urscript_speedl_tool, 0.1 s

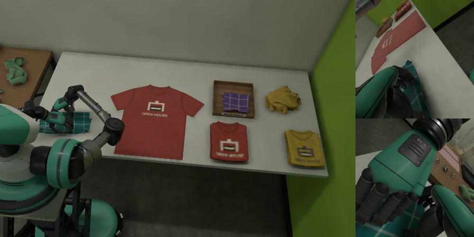R -602 1435 1005, -2 100 -1, -99 -2 -10, 64, tips 15 7 124, 21 86 125, 4 86 125, -13 87 121, -28 89 109. L -592 1438 910, 2 100 1, -99 2 -10, 64, tips 15 -7 124, 21 -86 125, 4 -86 125, -12 -87 122, -27 -89 109. Base. Camera 2262, 2 82 57, 100 -2 0

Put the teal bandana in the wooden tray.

speedl(in_tool([-0.002, 0.000, 0.026, 0.00, 0.00, 0.00]), a=5) # right
rq_move(85) # right
set_thumb([0.000, 0.000, 0.000]) # right
set_index([0.000, 0.000, 0.000]) # right
set_middle([0.000, 0.000, 0.000]) # right
set_ring([0.000, 0.000, 0.000]) # right
set_little([0.000, 0.000, 0.000]) # right
speedl(in_tool([0.009, 0.004, 0.024, 0.00, 0.00, 0.00]), a=5) # left
rq_move(86) # left
set_thumb([0.000, 0.000, 0.000]) # left
set_index([0.000, 0.000, 0.000]) # left
set_middle([0.000, 0.000, 0.000]) # left
set_ring([0.000, 0.000, 0.000]) # left
set_little([0.000, 0.000, 0.000]) # left
set_base([0.000, 0.000, 0.00])
